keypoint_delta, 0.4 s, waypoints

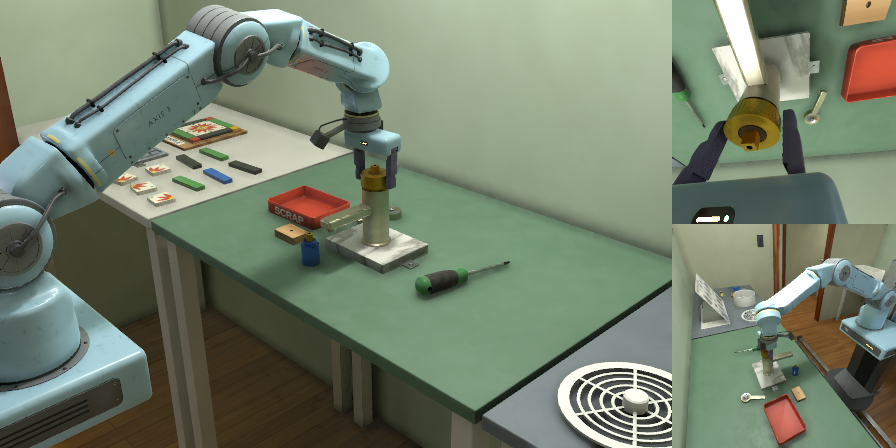R 30 529 1381, -1 100 1, -72 -1 69, 64. Base. Camera 680, -2 42 91, 100 4 0

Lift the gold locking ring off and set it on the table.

R525501510433499474571500524 B500500500
